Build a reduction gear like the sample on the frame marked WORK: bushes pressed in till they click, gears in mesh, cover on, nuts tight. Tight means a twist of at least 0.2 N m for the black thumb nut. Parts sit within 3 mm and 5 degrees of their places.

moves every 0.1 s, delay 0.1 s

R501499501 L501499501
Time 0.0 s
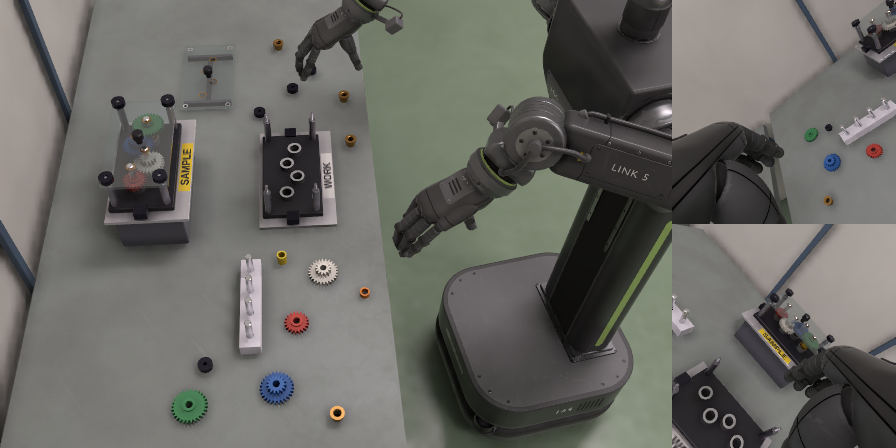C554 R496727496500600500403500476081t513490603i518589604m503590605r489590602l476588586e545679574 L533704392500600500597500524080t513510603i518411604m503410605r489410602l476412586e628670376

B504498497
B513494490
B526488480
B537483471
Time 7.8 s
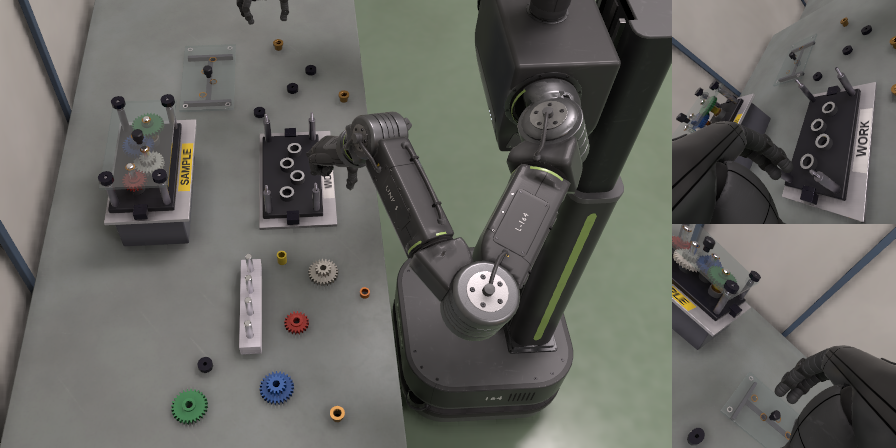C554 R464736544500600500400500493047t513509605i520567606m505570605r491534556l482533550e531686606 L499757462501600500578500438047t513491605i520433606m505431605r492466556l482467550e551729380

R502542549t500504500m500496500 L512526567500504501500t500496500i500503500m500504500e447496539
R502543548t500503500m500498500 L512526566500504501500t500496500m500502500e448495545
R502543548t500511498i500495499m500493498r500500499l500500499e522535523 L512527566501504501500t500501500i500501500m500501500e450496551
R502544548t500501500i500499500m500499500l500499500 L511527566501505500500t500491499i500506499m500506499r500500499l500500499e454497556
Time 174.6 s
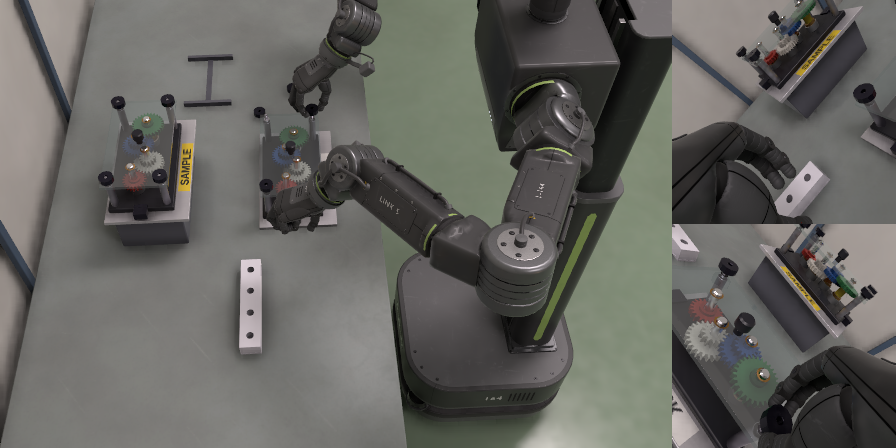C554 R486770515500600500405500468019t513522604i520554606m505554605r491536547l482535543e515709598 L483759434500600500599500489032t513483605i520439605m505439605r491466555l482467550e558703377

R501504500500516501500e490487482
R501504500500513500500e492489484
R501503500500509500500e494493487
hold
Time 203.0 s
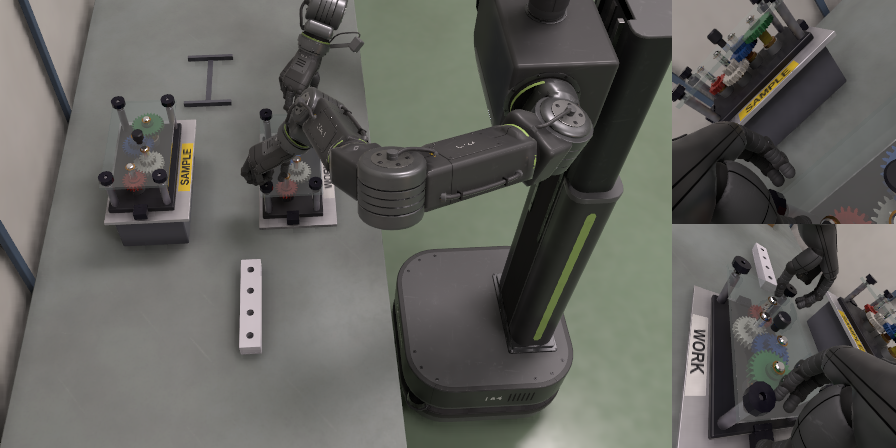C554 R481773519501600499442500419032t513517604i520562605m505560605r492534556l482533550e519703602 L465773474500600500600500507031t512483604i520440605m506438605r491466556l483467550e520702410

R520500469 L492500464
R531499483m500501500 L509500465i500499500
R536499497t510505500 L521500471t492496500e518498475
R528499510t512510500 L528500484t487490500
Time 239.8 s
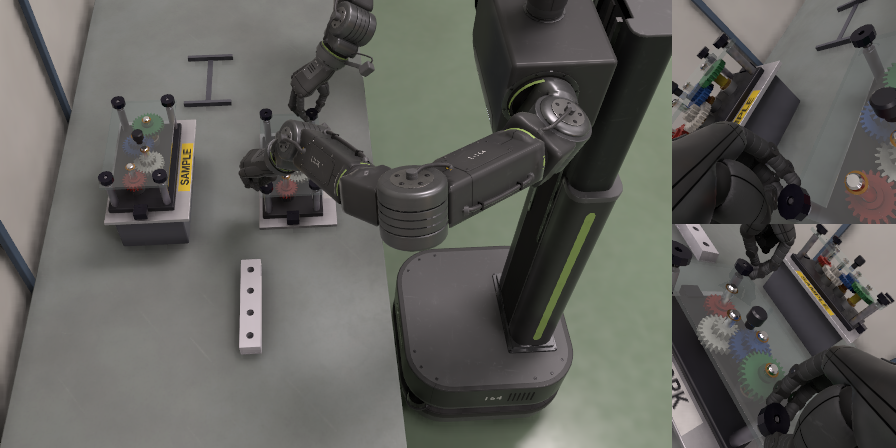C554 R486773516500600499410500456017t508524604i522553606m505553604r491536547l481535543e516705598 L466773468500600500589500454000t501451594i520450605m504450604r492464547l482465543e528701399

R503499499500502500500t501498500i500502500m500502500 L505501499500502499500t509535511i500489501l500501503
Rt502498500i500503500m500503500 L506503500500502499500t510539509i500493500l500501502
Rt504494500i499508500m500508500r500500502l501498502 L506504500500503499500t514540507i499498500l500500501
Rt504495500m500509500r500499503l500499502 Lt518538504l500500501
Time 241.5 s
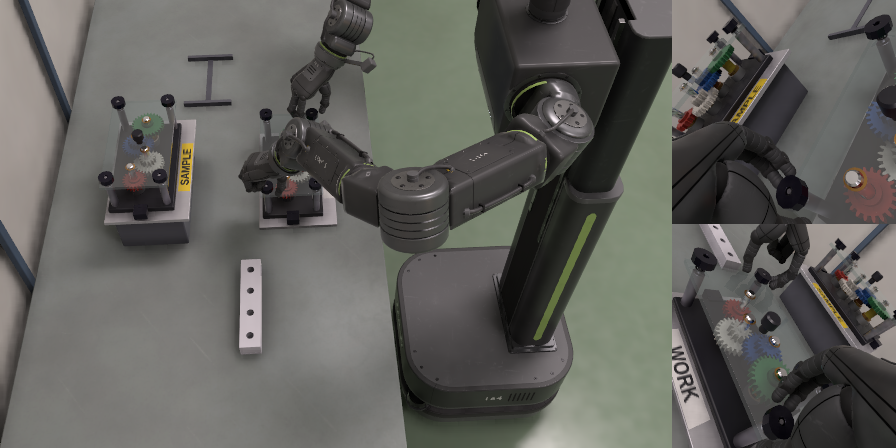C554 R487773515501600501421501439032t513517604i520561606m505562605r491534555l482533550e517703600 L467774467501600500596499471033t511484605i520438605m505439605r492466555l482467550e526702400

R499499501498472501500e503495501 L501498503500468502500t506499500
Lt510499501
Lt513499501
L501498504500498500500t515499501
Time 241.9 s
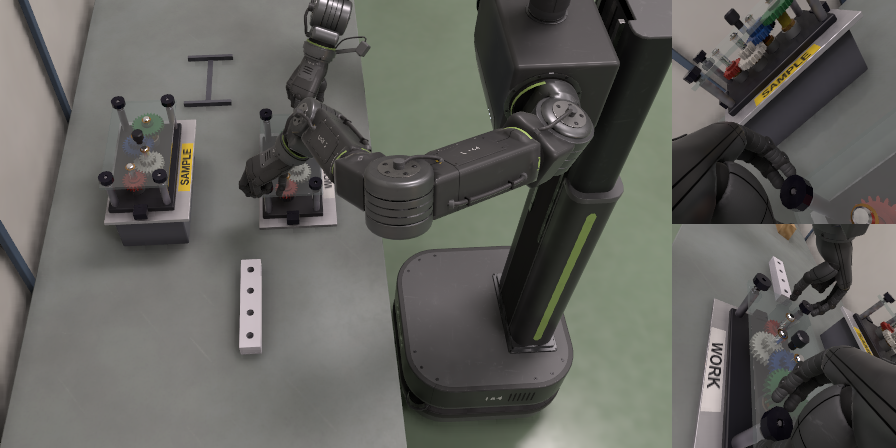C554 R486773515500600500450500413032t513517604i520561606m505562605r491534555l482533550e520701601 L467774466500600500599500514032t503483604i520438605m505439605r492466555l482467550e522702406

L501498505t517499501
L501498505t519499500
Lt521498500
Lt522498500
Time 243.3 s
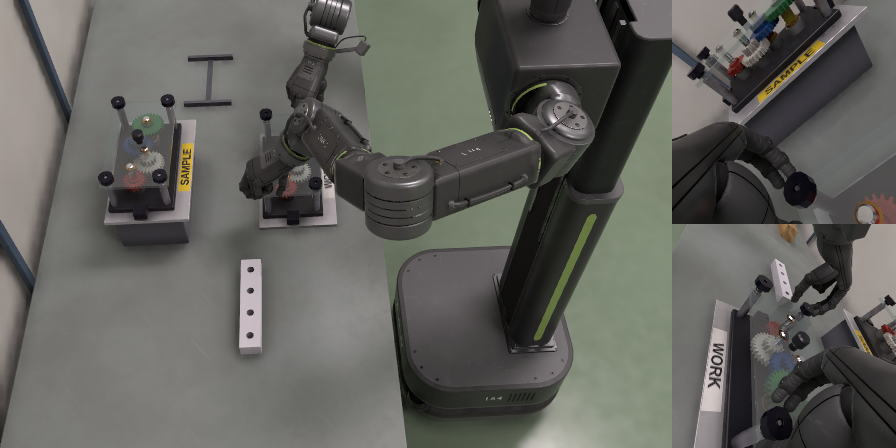C554 R486773515500600500451500413029t513518604i520559606m505561605r491534555l482533550e520701602 L467774465500600499599500515030t505483604i520440605m505440605r492466555l482467550e522702406

Ri500493500m500495500 L500496516501498500500t508494501i500505500m500505500
Rt500504500i500498499m500495500 Lt498495500i500506500m500505500
Rt500504500i499496499m501500500 L501499501t498495500i500505500m500501500
R501500500501501500500t500504500 L501499499500500500500t499495500i500506500
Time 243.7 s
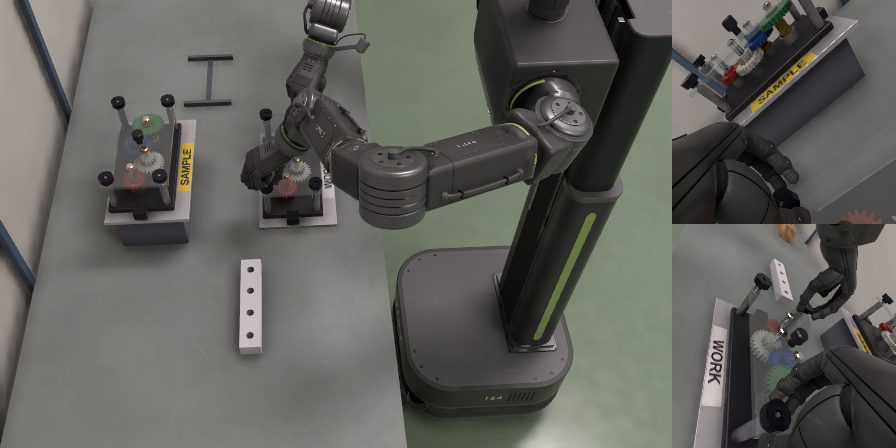C554 R486773516500600499450500413022t513523604i521558606m505557606r491534555l482533550e520701602 L466773470500600500599500516019t513476605i520446606m505443606r492466555l482467550e520702409

Rt500502500 Lt500500499i500506500
R501499501500501500500t501510497i499492498m499492498r500500499 L501499500500501500500i500506500
R501499500500505500500t502522491i498485495m499485494r500500497l501501498 L501500500500505500500i500506500
R502499500500511500500t504533483i497478492m499480491 L501500499500511500500t499500500i500506500
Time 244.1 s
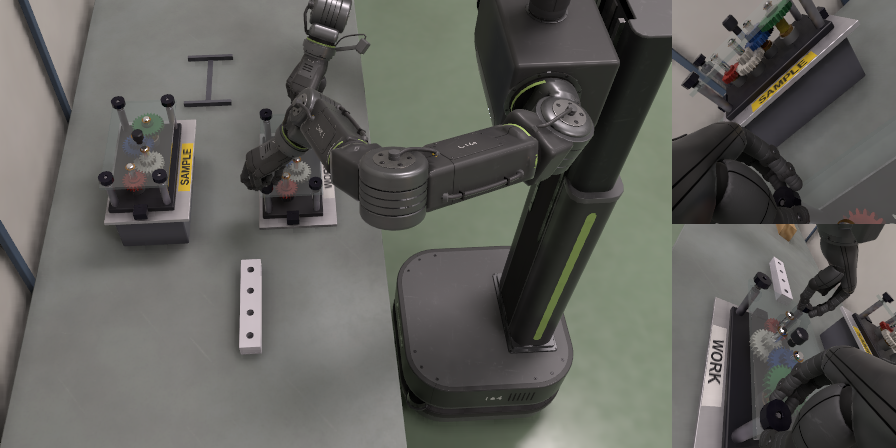C554 R486773516501600500450500414019t513526604i521558606m505557605r491534555l482533550e520701602 L466773470500600500599500516016t513476604i520452606m505442606r492466555l482467550e520702409

R502499500500518500500 L502500499500518500500t500492498i499504498m500505498l500500499
R502499500500524500500t504530485i496480493m499483493r500500498l500500498 L502499499500524500500t501481494i498507496m500510496r500500498l500500498e509498487
R502499500500527500500t505530485r500500498 L501499499500527501500t502472488i496512492m500515493
R501499500500526500500t507531484m498481491r500500498l500500498 L501498499500526501500t502467484i496515492m499518492r500500497l501500498
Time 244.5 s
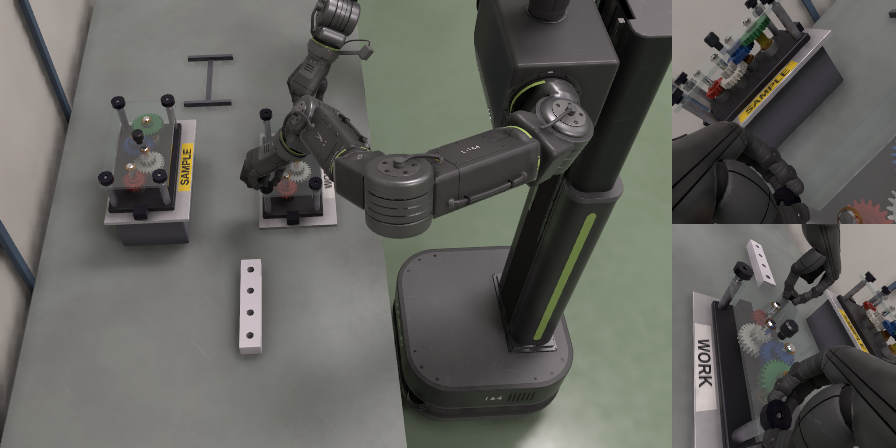C554 R486773516501600500433501426016t510527604i522556605m506556605r491534552l482533547e520703602 L467773470501600500600499495010t515473604i520456605m505444605r492466554l482467549e522702405

R500499500500523501500r500500498l500500498 L500498498500522501500l501499498
R500499500500519501500t511530484i495480492m499480490r500500498 L500499497500518500500t499478488i498512494r500500498
R502499499500514501500i495479492m500485493r500501498l500501498 L501499497501514500500i497515493m501515493r500500498l500500498
R502499498500511500500t510528486i496480492m500488495r500501498 L502499497501511500500t498480488i496516492m501515493r500500498l500500498
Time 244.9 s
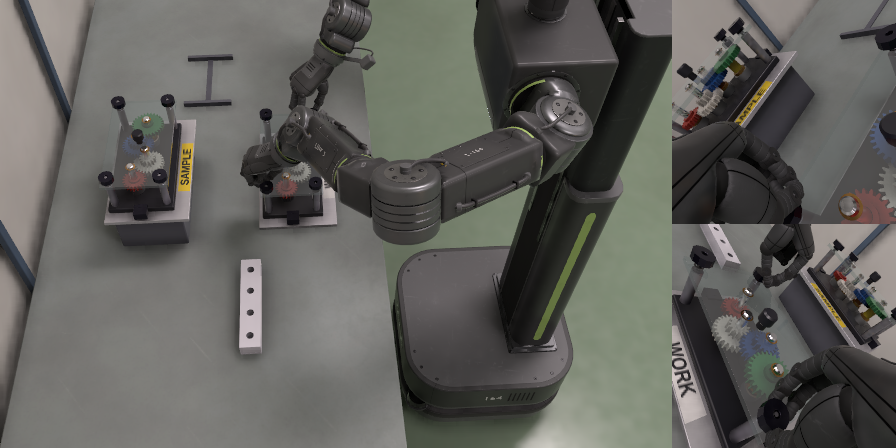C554 R486773517500600499417500445014t509528603i521557606m505552604r492534550l482533545e518705601 L466773470500600500595500470000t519460600i519457604m503449604r492466552l483466547e525702402

R502499499500509500500t511531484i497478492m500487494r500501498e496498495 L502499497500509500500i496518492r500500498
R502499499501508500500l500501499 L502499497500507500500t497480488i495519491m499515493r500500498l500500498
R502499499501507500500i495479492r500501499 L502499497500506500500t497479488i495520491r500500498
R503499498501506500500 L502499497500506500500i494521490l500500498
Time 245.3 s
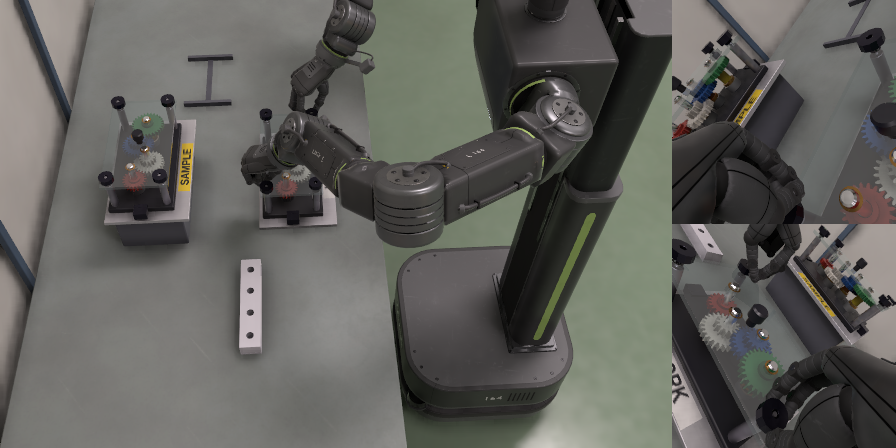C554 R486773517500600499411500454013t509528603i524556606m506551604r492535548l482535543e517705600 L466773470500600500592500461000t520460600i520455606m507451604r492466549l482466545e526702401

R503499497500504500500t511531484i493478491r500501499 L502499496t498478487m496514493r499499498l500499499
R503499496500502500500m499492496 Li493522489
Lt499477486l500499499
Lm498514492r500499499
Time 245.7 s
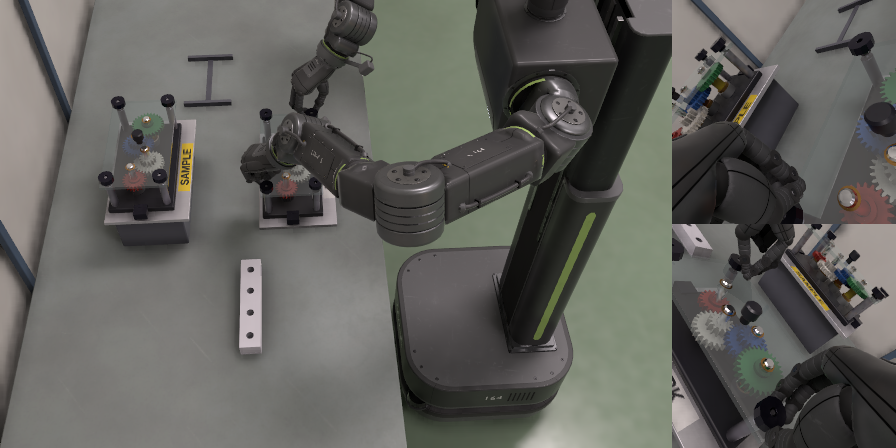C554 R486773517500600499409500458011t510529603i521557606m505548603r492536547l481535543e516705599 L466773471500600500590500456000t518459600i522455606m505453604r491465547l482465543e526702401

hold
Rt511530483i496476490m499494497 Lr500499500
Rt508520492i497485495m500496498 L502499494500500500500t499480487i492520490m497513493
R503499495500500500500t501504499i498498500m500499500 L502499494500501500500t497493496i496509496m497505497r500500501l501501502
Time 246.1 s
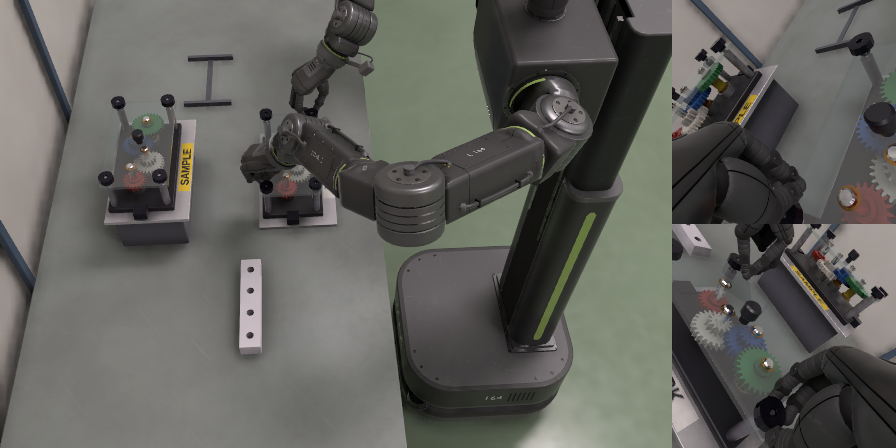C554 R486773518500600499409500459010t511529603i524556606m504547602r492536547l481535543e516705598 L466773471500600500590500456000t518459601i522455606m508453603r492465547l482465543e526702400

R504499495500501500500t499499500i497501500m501503501 Lt495513502i498493499m499493500r500501505l501502505
R503499495500502500500t500499500i499501500m500504501 L502500494500502500500t494524504i498485499m498486501r500502507l501502507
Rt500498500i500502500m501505501 L502499495500502500500t493525504m499485501r500501506
Rt500498500i499502500m501506502 L502500495500502500500t491529505i499489499l500500503
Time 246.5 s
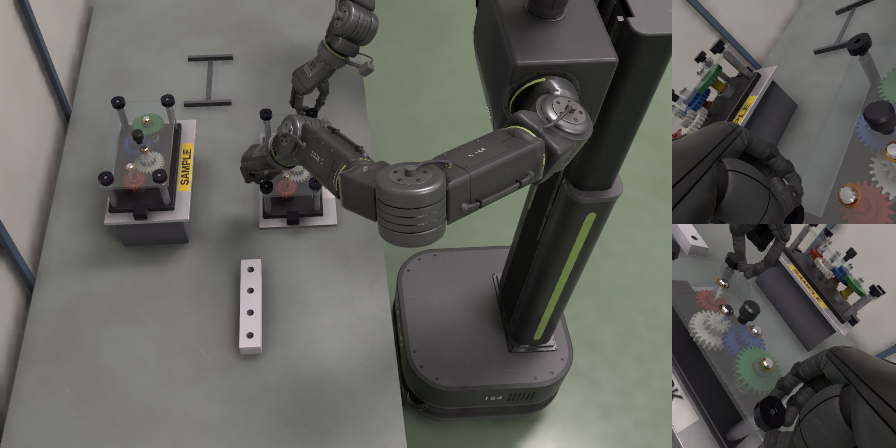C554 R486773517500600499408499460014t510526604i522559606m505547602r492536547l481535543e516705598 L466773471500600500589500454003t520461599i520446605m506444604r492466553l483467548e527702400

Rt501491500i499507499m501513502r500500501l500499502 L502501495500503500500t489531504i500495500m500496501r500500502
Rt502491500m501517503r500499503 Lt488530503i500498500
R502499495501500500500t502493501i499504499m501517503r500497504l501498505 L502501494500503500500t486533502m500501500
Ri499498500m500506502r500498505l500500503 L502500497t493512500m500501500
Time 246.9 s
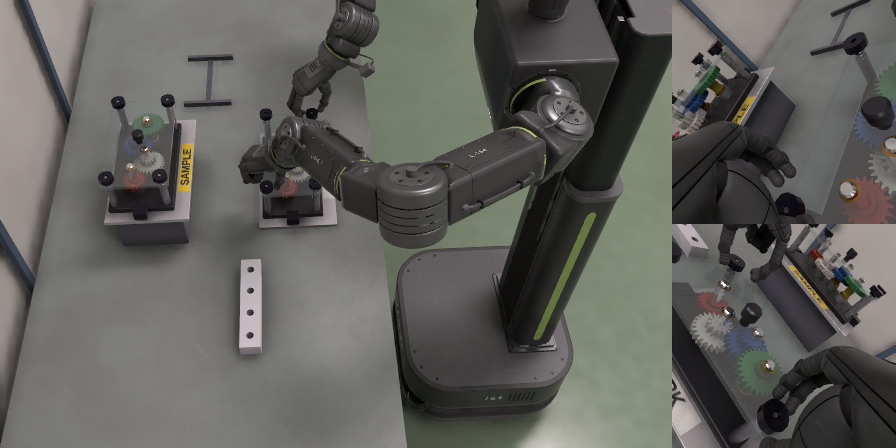C554 R486773516500600499408500460031t511519604i521565605m505561604r492535549l481534545e516705598 L466773469500600500588500452038t512489604i520438605m505437605r492466555l482467550e527702400

Rm500499501r500500504l500500503 L501500501500502500500t502494501
Rt501500500r500500503l500500501 Lt505487501
Rl500500501 L501499502500501500500t505488500
Ri500499500r500500502l501499502
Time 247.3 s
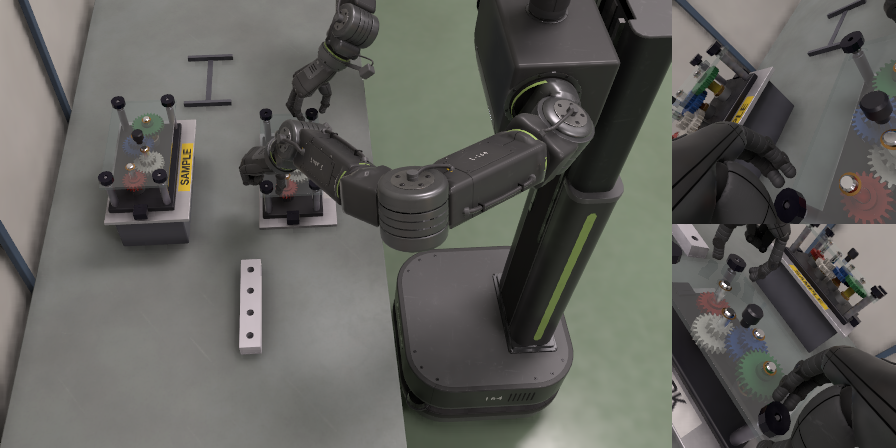C554 R486773516500600500408500461033t512517604i520562605m506562606r492534553l481534548e515705597 L466773469500600500587500450037t511488605i520438605m505438605r492466555l482467550e527702399

Lt501497500
hold
hold
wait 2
R502499498
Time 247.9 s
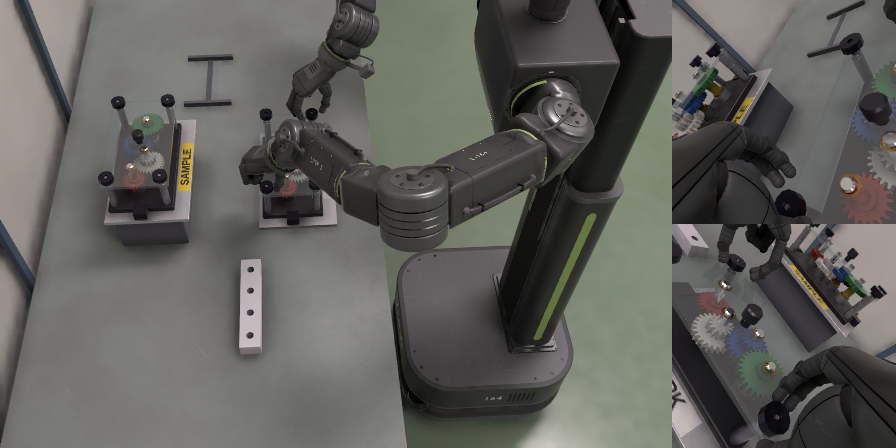C554 R486773516500600500408500461032t513517604i520562605m506562606r492534555l482533550e516705598 L466773469500600500586500450033t513483605i520438605m505438605r492466555l482467550e527702400

hold
hold
hold
hold
R501500500500481500500 L501500500500482500500e495499507
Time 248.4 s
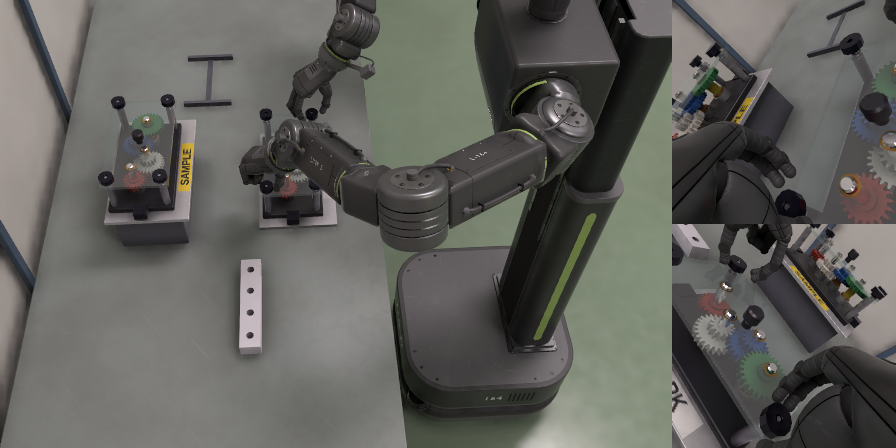C554 R486773516500600500408500461032t513517604i520562605m506562606r492534555l482533550e515705597 L466773469500600500586500450032t513483605i520438605m505438605r492466555l482467550e527702400

R501500500500463499500 L501500500500463500500
R501500501500448499500 L501499500499448501500
R501499502499446500500e510481507 L500498501500446501500e482501527
R499499501498461501500 L500498501500460502500
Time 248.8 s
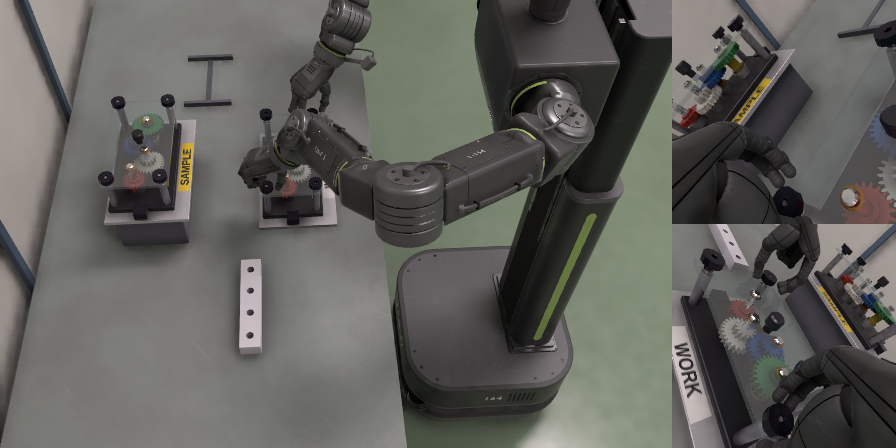C554 R487773516501600501425502434032t513517604i520562605m505561605r492534555l482533550e518704601 L467773469501600500598499479032t513483605i520438605m505438605r492466555l482467550e525702402

R498499500498479501500
L501499499499491501500
hold
hold
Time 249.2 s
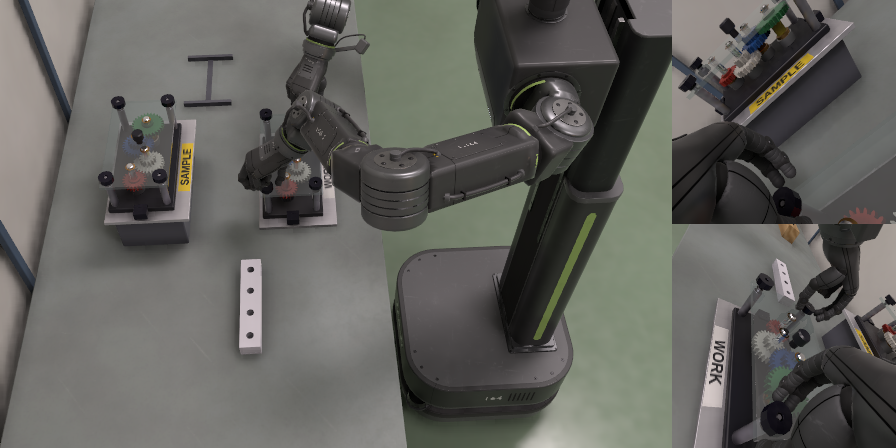C554 R486773516501600500452500412032t513517604i520562605m506561605r492534555l482533550e520700601 L466773469500600500599500513032t513483605i520438605m505438605r492466555l482467550e521702408

L501499500500500500500
R501499499t500504500i500495500m500494500 L501500498t500495500i500505500m500505500
R501499498 L501501494
R502499498t500504500i500495500m500494500 L502501492t500495500i500505500m500505500
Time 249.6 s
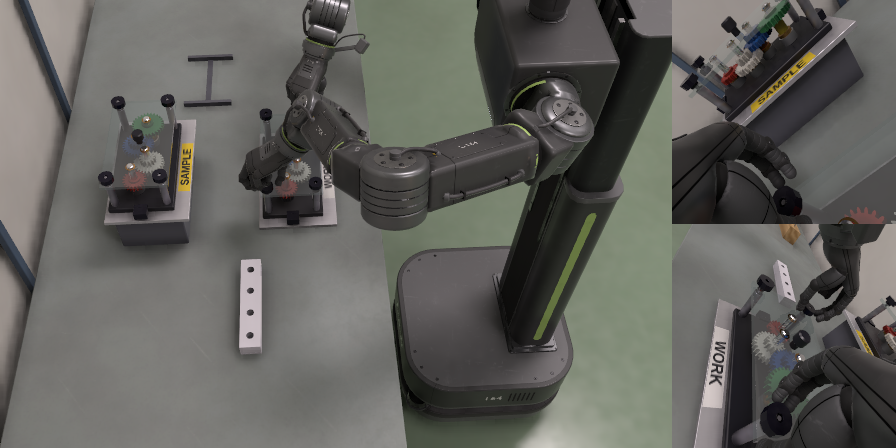C554 R486773516501600500452500412028t513519604i520559605m506559606r492534555l482533550e520700601 L466773469500600500599500514028t513481605i520441605m505440605r492466555l482467550e521702408

R502499498t500504500i500495500m500494500 Lt500495500i500505500m500505500
Rt500504500i500495500m500499499 Lt500501500i500505500m500505500
Rt500499500i500495500m500500499 L501499499t500501500i500505500m500505500
Rt501507499i500497499m500494498 Lt500491498i499504499m500504498
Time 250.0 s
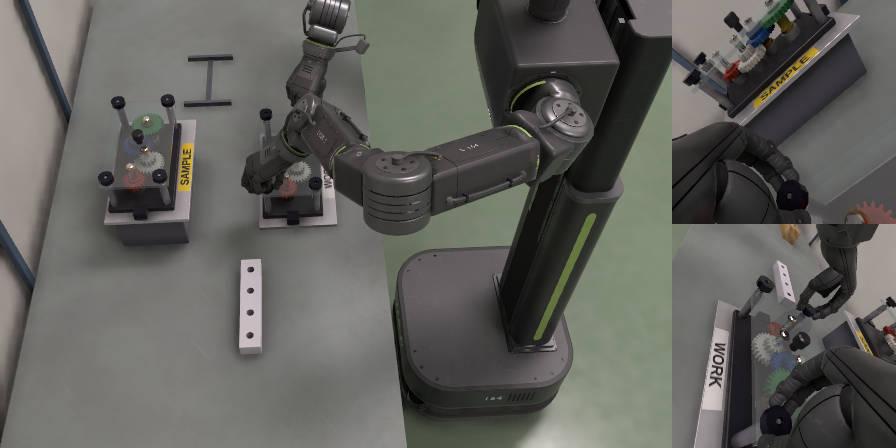C554 R486773515501600500452500412021t513521605i520555606m506556606r492534555l482533550e520700601 L466773467500600500599500514021t513479605i520445606m505445606r492466555l482467550e522702407

Rt502521493i499490496m499487495r500500498l500500498 Lt502475492i498511496m499510495r500500498l500500498
R502499500500503500500t503529488i498486494m499484493 L502499499500503500500t504463483i497517493m499516491
R502499500500509500500i498487495r500500497l501500498 L501499499500509500500t505462480i497519491m499518490r500500497
R502499499500516500500i497486496m499485494l501500498 L501499499500516500500t505462480i497521491m499519490l501500498
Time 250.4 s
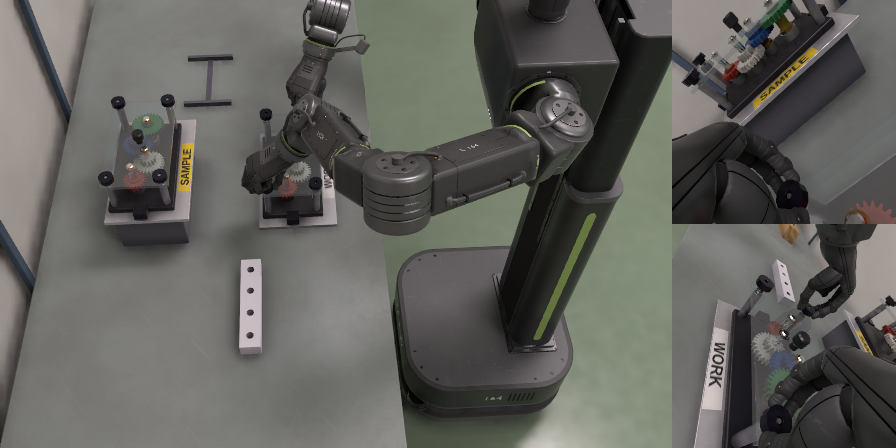C554 R486773515501600500449500414017t513524604i521553605m505554605r492534553l482533548e520700601 L467773467500600500599500511017t513476604i521447605m505447605r492466553l482467548e522702406

R502499499500522500500t503528488i497485495m499483493r500500498 L501499499500521500500m499519491r500500498
R502499499500524501500t504527489i497487495m500484493r500500498l500500498 L501499499500524500500t503462480i494519492r500500498l501500498
R501499499500522501500t507531486i498486494m500483492r500500498l500500498 L501499500500523500500i490515494r500500498l500500498e508498490
R501499500500519501500t508528489i498488495m500484493r500500498 L500499500500520501500
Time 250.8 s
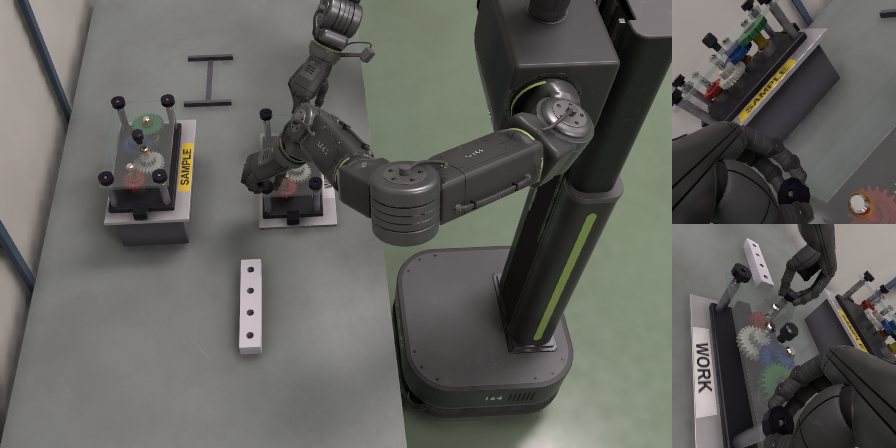C554 R487773515500600500430500429017t508524604i520552605m505554606r492534551l482533546e519703601 L467773467500600500599500486015t518476604i523448605m506447605r492466551l483467546e525702402

R501499500500516500500t510531486i498486494m499482491r500500498l500500498 L500499499500516501500i494519491r500500498l500500498
R501499500500514500500t512534483i497485493m501480490r500500498l500501498 L500499499500513500500
R501499500500512500500t513537480i497483493m500478489r500501498 L500499500500511500500t496463480i493520491m499517491r500499498l500499498
R501499500500510500500t514537480i496484493 L501499501500510500500
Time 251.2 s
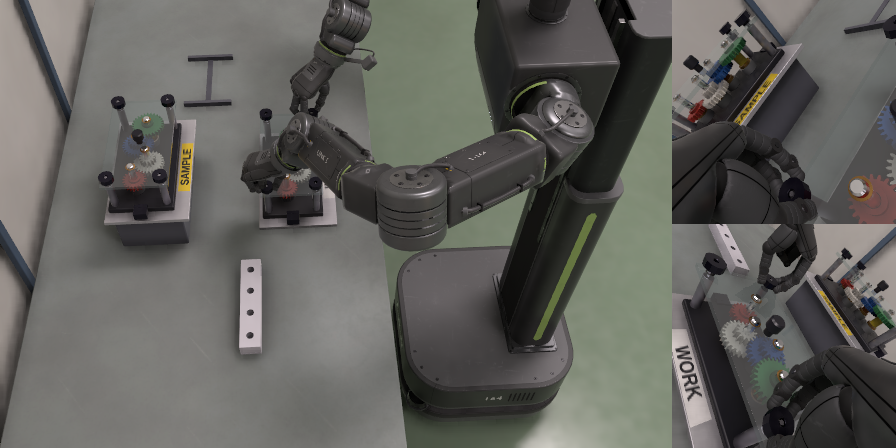C554 R487773515500600500420500440015t506524603i521551604m501553605r492534549l482533544e518704600 L466773467500600500596500472014t521475604i526448605m505449604r492466549l482467544e526702400

R501499499500508500500i495483493m503480490l500501499 L501499501500508500500m499515492
R502499498500507500500t514536481i494482492m499479489r499501499e496498495 L501499498500507500500
R503499497500506500500 L501499497501506500500t495462480i498519492r500499499l500499500
R503499497500506500500t514536480i497478490 L500499496501506500500
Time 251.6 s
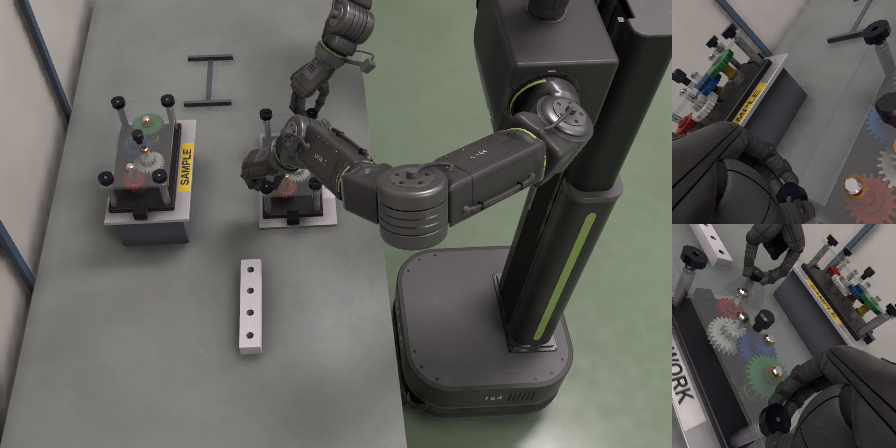C554 R486773516500600499414500449016t508525603i521553605m505553606r492535547l482535543e517705599 L466773468500600500593500462015t519475604i518448605m504448605r492466548l482466543e527702400

R503499497500506500500 L500499496500506500500
Lt494463480m501517491r499499499
R503499497501503499500t515536480i501478490m500482490r500501500 L500499497500503500500
Lt492463479
